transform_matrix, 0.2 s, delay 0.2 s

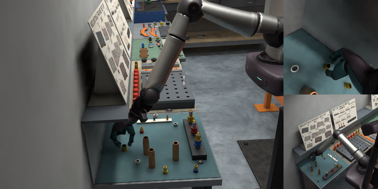R 684 64 33, 0 0 -100, 100 -7 0, 27, tips 15 26 125, 23 67 125, 6 68 125, -10 41 66, -22 40 59. Base. Camera 650 1075 753, -5 -89 -45, -100 8 -6
matrix: 0.070 0.998 0.003 0.684 0.998 -0.070 -0.004 0.064 -0.004 0.003 -1.000 0.033; gripper: 0.027; thumb: 0.015 0.026 0.125; index: 0.023 0.067 0.125; middle: 0.006 0.068 0.125; ring: -0.010 0.041 0.066; little: -0.022 0.040 0.059
base: 0.000 0.000 0.000

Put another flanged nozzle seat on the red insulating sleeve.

matrix: 0.070 0.998 0.003 0.684 0.998 -0.070 -0.003 0.065 -0.003 0.003 -1.000 0.022; ring: -0.010 0.041 0.067; little: -0.021 0.040 0.059
